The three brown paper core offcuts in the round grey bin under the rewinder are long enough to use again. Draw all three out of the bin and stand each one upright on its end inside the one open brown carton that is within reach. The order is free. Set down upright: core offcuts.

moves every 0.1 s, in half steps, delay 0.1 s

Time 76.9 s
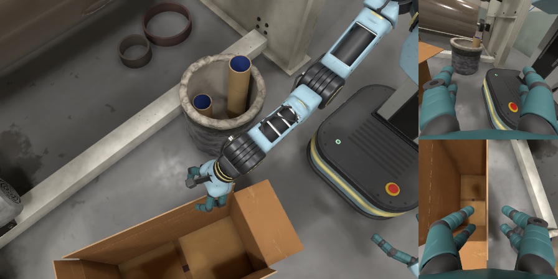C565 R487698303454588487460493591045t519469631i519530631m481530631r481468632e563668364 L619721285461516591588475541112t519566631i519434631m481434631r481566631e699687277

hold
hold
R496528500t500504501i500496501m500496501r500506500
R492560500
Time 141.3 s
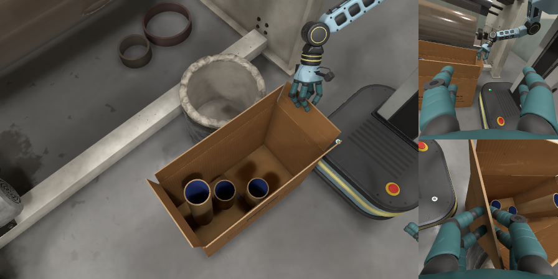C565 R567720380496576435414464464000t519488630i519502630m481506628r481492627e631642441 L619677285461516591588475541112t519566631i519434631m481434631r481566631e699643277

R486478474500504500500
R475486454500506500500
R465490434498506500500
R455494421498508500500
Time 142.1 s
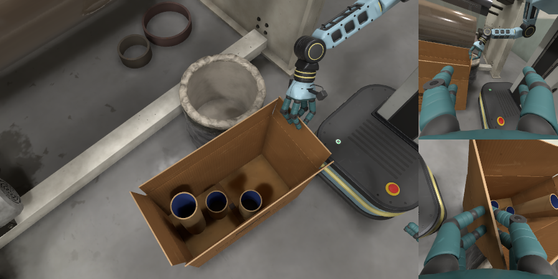C565 R557717361492577436412465469000t519488629i519503631m481505628r481490627e625649433 L619677285461516591588475541112t519566631i519434631m481434631r481566631e699643277

R451496409498506502500
R457496419498506502500
R463496433498506502500t500519491i500467474
R475496454
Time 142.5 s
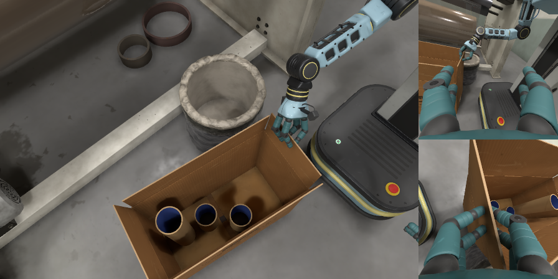C565 R549717345489576436410465473000t519488629i519503631m481505628r481490627e616655421 L619677285461516591588475541112t519566631i519434631m481434631r481566631e699643277

R486496476
hold
hold
hold
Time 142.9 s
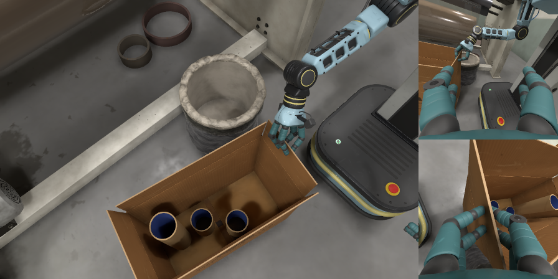C565 R547717342488576436410465474000t519488629i519503631m481505628r481490627e615656418 L619677285461516591588475541112t519566631i519434631m481434631r481566631e699643277

R492500484
R482500466498502502500
R467498442498504502500
R457498427498506502500e461510433
R451496415500506502500
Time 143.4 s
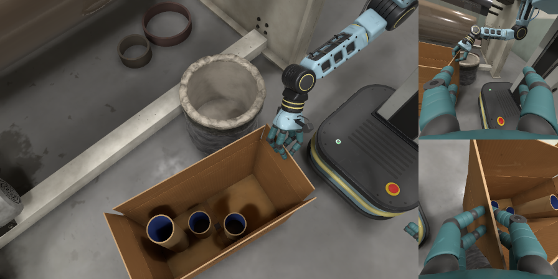C565 R545717337488576437410465475000t519488629i519503631m481505627r481490627e612657415 L619677285461516591588475541112t519566631i519434631m481434631r481566631e699643277

R447496409500506502500
R445496405498506502500i500467472m500479486
R445494405498506502500
R445494405498506502500
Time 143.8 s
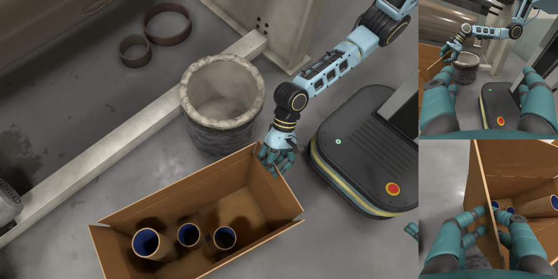C565 R537717323485577437409465478000t519489629i519503631m481505627r481490627e605658402 L619677285461516591588475541112t519566631i519434631m481434631r481566631e699643277

R447496407498506502500
R449498411498506502500
R453502419498506502500
R459508433
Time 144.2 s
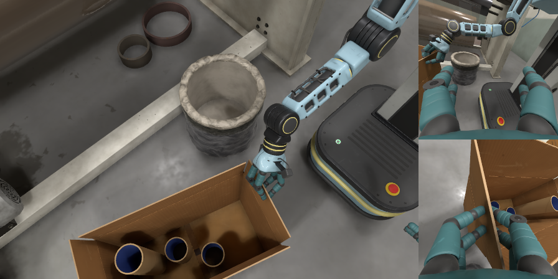C565 R528717307483576438408465482000t519489629i519503631m481505627r481490627e594655389 L619677285461516591588475541112t519566631i519434631m481434631r481566631e699643277

R467514444498504502500
R475516458
R484512470
R490506484
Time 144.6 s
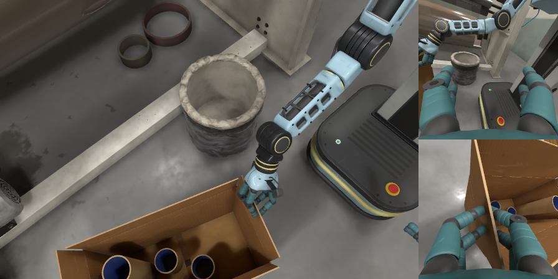C565 R522720297481576438408464485000t519489629i519503631m481505627r481490627e585649379 L619677285461516591588475541112t519566631i519434631m481434631r481566631e699643277

hold
hold
hold
hold
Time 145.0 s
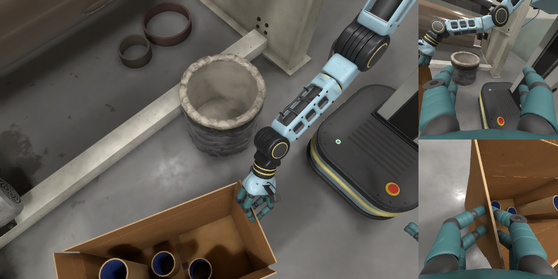C565 R521721295480576438408464485000t519489629i519503631m481505627r481490627e582647377 L619677285461516591588475541112t519566631i519434631m481434631r481566631e699643277

R500500500t500514493i500473480m500484490r500518491
Rt500505498i500490494m500494497r500506497
Rt500499500i500501500m500501500r500499500
Rt500497500i500503500m500503500r500497500
R502500502500500500500t500495500i500504500m500505500r500495501
Rt500481501i500527499m500521502r500479503
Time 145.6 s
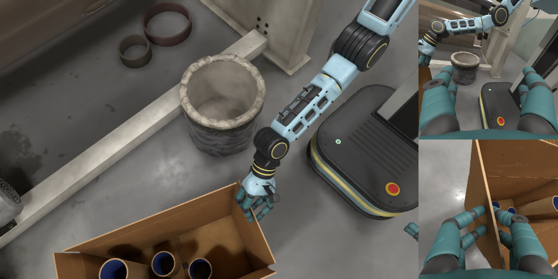C565 R520721295480576438408464485004t519487630i519506631m481508628r481488627e582647377 L619677285461516591588475541112t519566631i519434631m481434631r481566631e699643277

R502500502t500484501i500529498m500522502r500475503
Ri500521499m500518502r500484503
Ri500508499m500509501r500496501
Rr500502501
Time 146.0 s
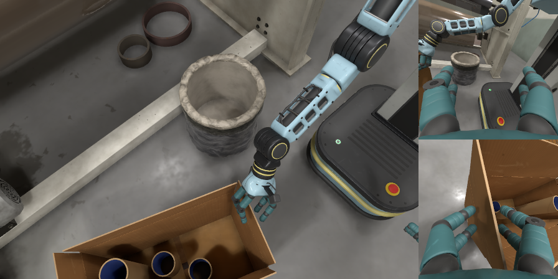C565 R521721295480576438408464485043t519471631i519530631m481526630r481468630e582647377 L619677285461515591588475541112t519566631i519434631m481434631r481566631e699643277

R502494502t500498501i500501501m500504501r500500501
R502472502
R502442502t500494500i500506500m500507500r500494500
R504410508t500483500i500516500m500517500r500483500
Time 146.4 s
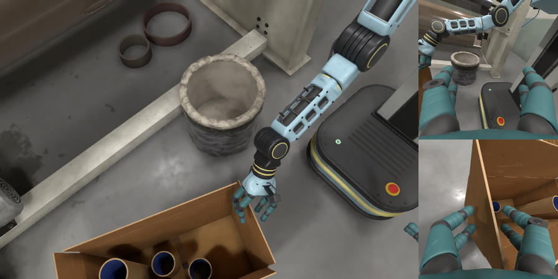C565 R521719295480576438408464485048t519468631i519532631m481531631r481468631e584648378 L619677285461516591588475541112t519566631i519434631m481434631r481566631e699643277

R508390518
R523400546
R539424575m500506500
R553452601
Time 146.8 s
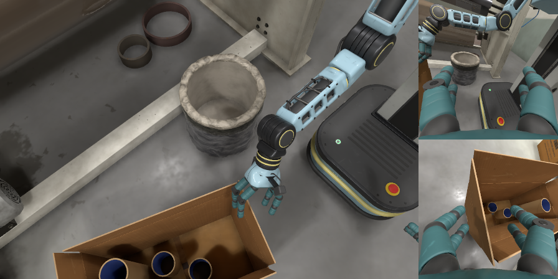C565 R523703299480576438408464485078t519452631i519546631m481546631r481453632e592653384 L619677285462515591588475541112t519566631i519434631m481434631r481566631e699643277

R560472615
R562484621e583522585
R564488621
R560492615
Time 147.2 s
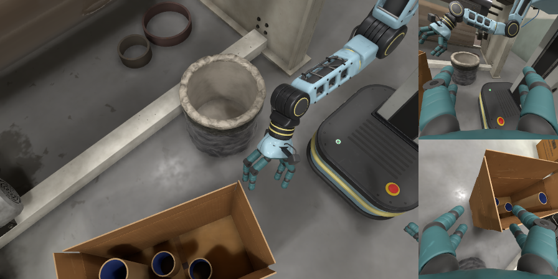C565 R530698314480576438408464486079t519452631i519547631m481548631r481452631e602657395 L619677285462515591588475541112t519566631i519434631m481434631r481566631e699643277

R553492603
R537496571
R521498540
hold
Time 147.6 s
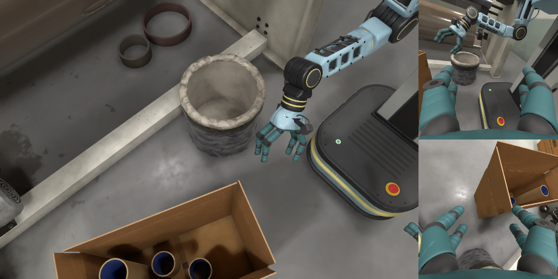C565 R539697331480576438408464486079t519452631i519547631m481548631r481452631e614657407 L619677285461515591588475541112t519566631i519434631m481434631r481566631e699643277

hold
hold
hold
hold
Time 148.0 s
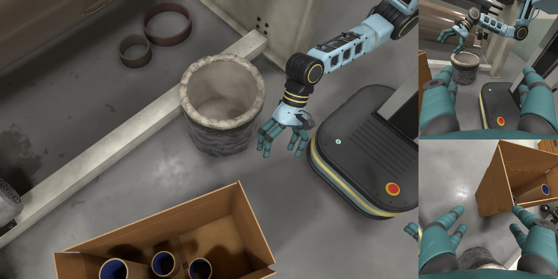C565 R540697333480576438408464485079t519452631i519547631m481548631r481452631e615657409 L619677285461515591588475541112t519566631i519434631m481434631r481566631e699643277

R502500502
hold
hold
R500500502
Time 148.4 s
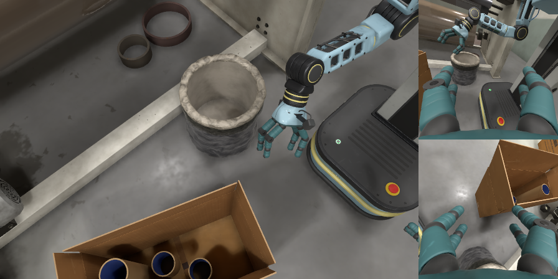C565 R540697333480576438408464485079t519452631i519547631m481548631r481452631e615657409 L619677285461516591588475541112t519566631i519434631m481434631r481566631e699643277

hold
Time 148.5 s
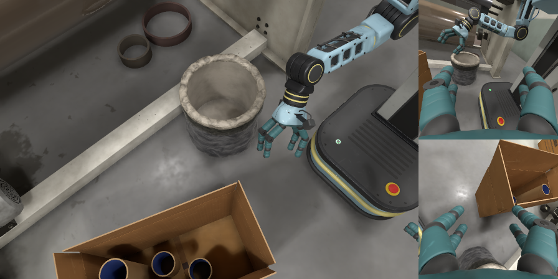C565 R540697333480576438408464485079t519452631i519547631m481548631r481452631e615657409 L619677285461516591588475541112t519566631i519434631m481434631r481566631e699643277

hold
hold
hold
hold
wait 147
done
